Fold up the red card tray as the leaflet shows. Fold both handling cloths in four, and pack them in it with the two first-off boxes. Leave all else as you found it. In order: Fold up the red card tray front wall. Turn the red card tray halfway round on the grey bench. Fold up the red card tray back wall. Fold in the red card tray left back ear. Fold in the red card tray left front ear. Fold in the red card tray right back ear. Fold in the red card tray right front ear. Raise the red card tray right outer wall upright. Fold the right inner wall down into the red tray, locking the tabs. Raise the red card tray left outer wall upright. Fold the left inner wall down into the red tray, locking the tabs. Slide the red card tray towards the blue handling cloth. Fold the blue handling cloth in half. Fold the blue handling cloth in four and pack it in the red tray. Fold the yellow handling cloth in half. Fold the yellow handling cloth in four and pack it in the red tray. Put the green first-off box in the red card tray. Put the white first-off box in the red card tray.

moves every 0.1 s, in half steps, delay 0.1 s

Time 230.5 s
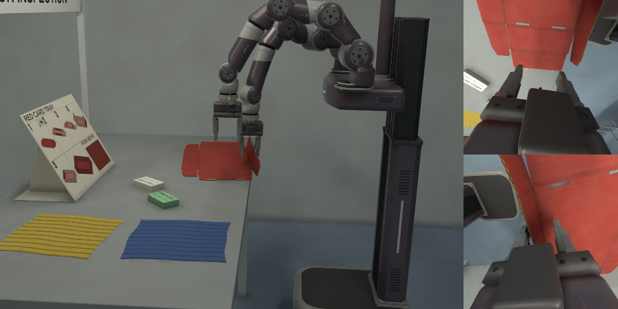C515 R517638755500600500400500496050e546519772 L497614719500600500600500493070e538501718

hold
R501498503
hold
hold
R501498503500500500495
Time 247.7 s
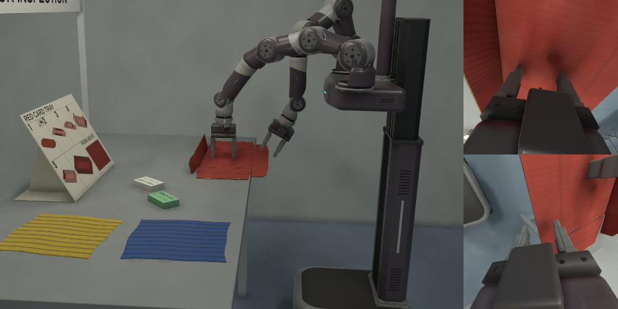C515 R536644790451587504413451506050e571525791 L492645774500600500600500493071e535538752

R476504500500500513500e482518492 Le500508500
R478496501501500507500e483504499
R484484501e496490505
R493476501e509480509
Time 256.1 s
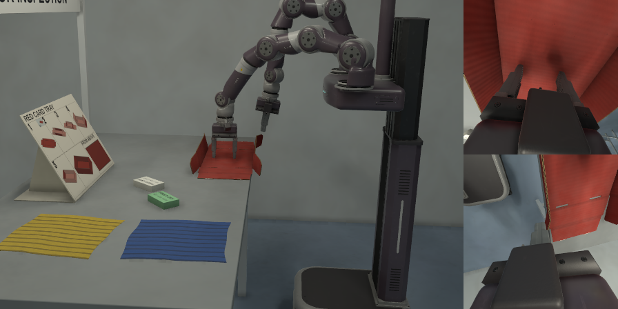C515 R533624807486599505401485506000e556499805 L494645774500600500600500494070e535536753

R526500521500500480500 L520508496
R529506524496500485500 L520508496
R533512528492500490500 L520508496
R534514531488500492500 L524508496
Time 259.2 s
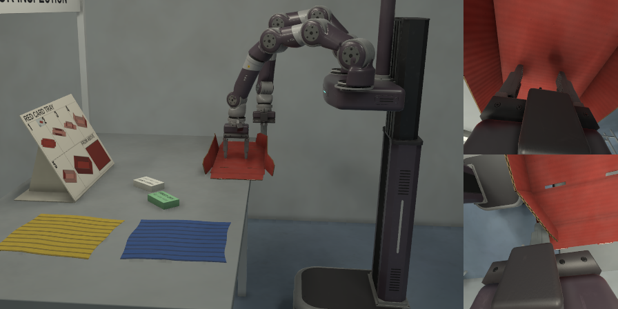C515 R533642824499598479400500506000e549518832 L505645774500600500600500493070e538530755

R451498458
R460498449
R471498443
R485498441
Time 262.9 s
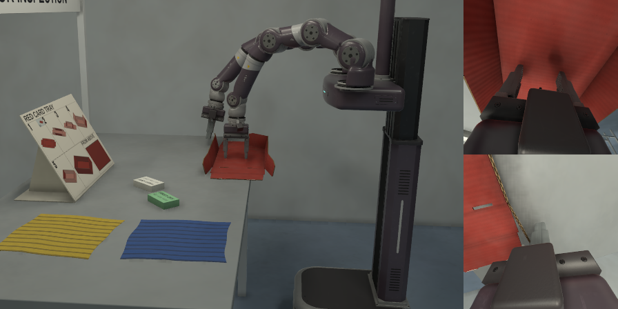C515 R475639827479597484402481509000e537536826 L505645774500600500600500493070e538529755

hold
hold
R516502503496500500500
R532504508493500497500
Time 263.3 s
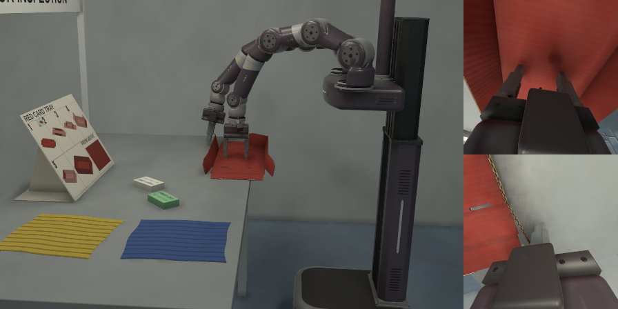C515 R475641827479596485402480509000e537537826 L505645774500600500600500493070e538529755

R544502509494500495500
R550500505497498492500
R556498497500498491500
R559498487501498489500
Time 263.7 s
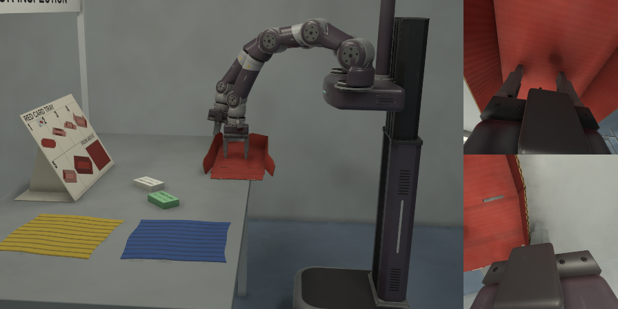C515 R483641829482596481402484510000e538533829 L505645774500600500600500493070e538529755

R559498476499498488500
R557498467498496486500
R549498456500496487500
R538498449501498489500
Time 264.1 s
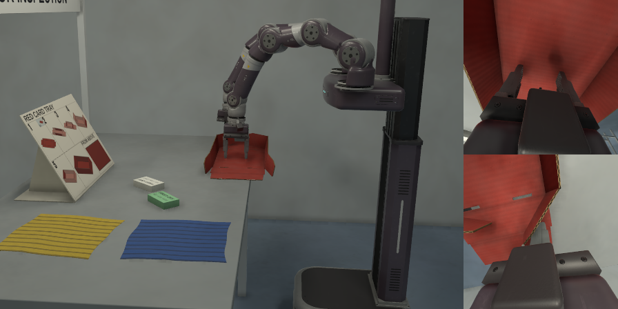C515 R495641825490597480401492508000e539527828 L505645774500600500600500493070e538530755

R527500442500498491500
R516498437498498490500
R504498438
R493498442
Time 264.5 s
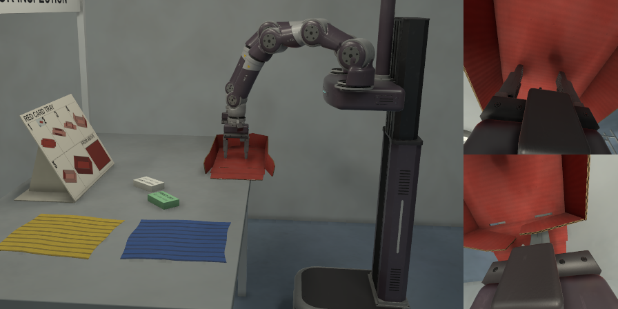C515 R501641813498598480400499507000e538525820 L505645774500600500600500493070e538530755

R484500449500498496500
R478498457499498493500
R477498468499498493500
R481498478
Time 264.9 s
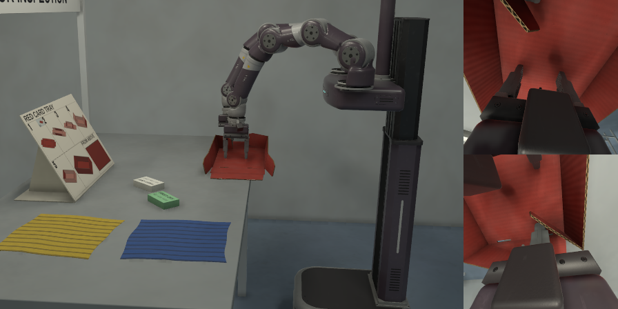C515 R498642802502598479400503506000e537528813 L505645774500600500600500493070e538529755

R490498489499500497500
hold
hold
hold
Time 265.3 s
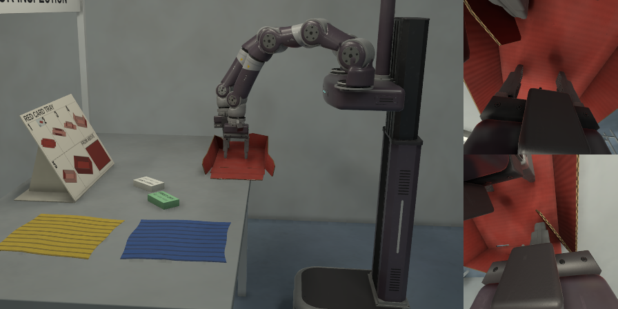C515 R496641799505598479400506505000e536530811 L505645774500600500600500493070e538529755

hold
R507496508501500503500 L505490494500500500460
R513496515500500504500 L505470494500500500460
R518494519500502504500 L502452496499500502460
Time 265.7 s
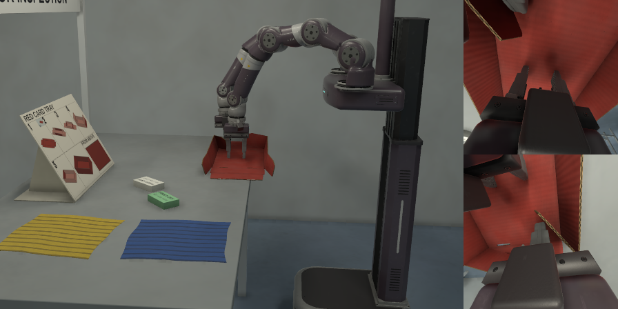C515 R496641800504598479400505505000e536530812 L505644773501600500600499493034e538529754

R520492520500502504500 L502446495499500502470
R521490523500500504500 L503444493
R517490525500500504500 L505444489
R514488526 L515456476
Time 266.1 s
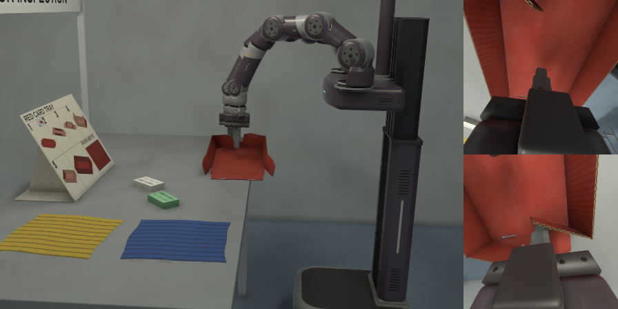C515 R500640805500598479400501506000e537525815 L505632772499600500600501493000e540519753

R512482527 L524470462503500499500
R511478529502500501500 L531480451504500500500
R508476530 L538486440504498500500
R508472526 L542488438504500500500
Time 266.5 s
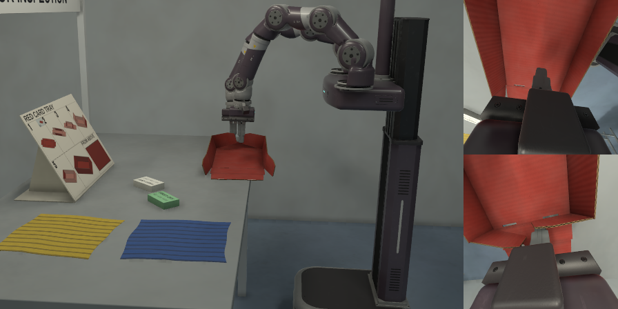C515 R502636812499598479400500506000e539521819 L511626764499600502600501493000e542509748

R506470520 L542488438504500500500
R506466511498500499500 L542486438503500497500
R506464501 L544488437503500497500
R507464490 L545494439504500500500
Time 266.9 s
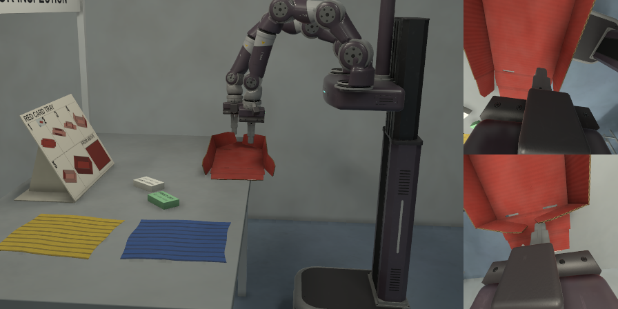C515 R503630815499598479400500506000e541516822 L519624751500600506600500494000e544502740

R508466482497500501500 L550498439506500501500
R508478473 L553500443507500499500
R507488466 L554502445505500498500
R507496461498500499500 L553504447505500498500
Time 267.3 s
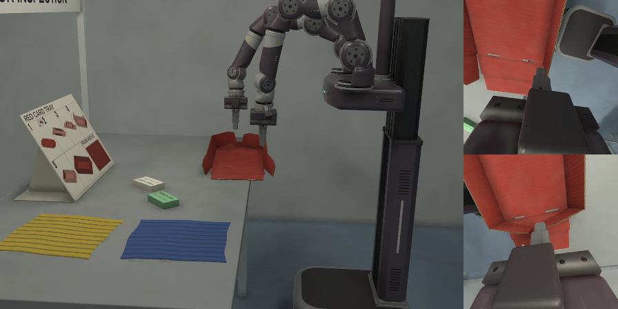C515 R504624811499597477400500506000e542510820 L530623739500599511600501494000e550500729

R507500461 L550504448507502499500
R507500461497500501500 L547504449506502501500
R507500461497500501500 L546508453504500500500
R508500464 L535522467503500497500
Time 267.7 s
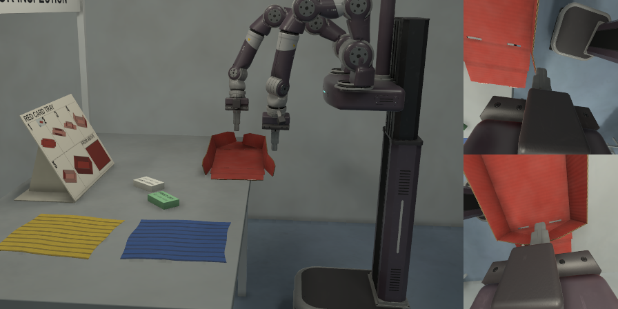C515 R505624803498597476400500506000e542509815 L540625728500599516600501494000e560501719

R507500466498500499500 L521538479503500497500
R505500469e499502488 L510548487503500499500e489544486
R504500471497500501500e498500490 L506548492502500501500e483546490
R504500473e497500492 L503546493502500501500e484544491
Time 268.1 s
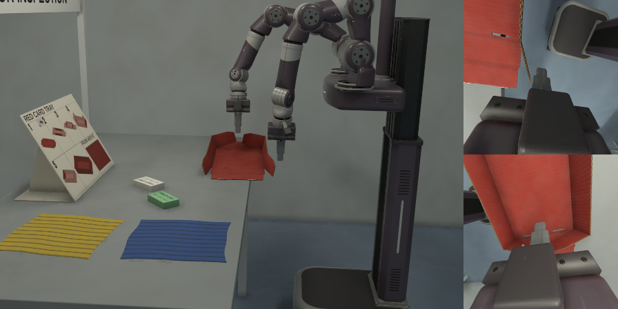C515 R506625795499597475400500506000e542509811 L544633724501598519600500494000e562508714

R504498476e495500491 L503540493502500501500e489540491
R505498485 L503524497
L503506499
hold
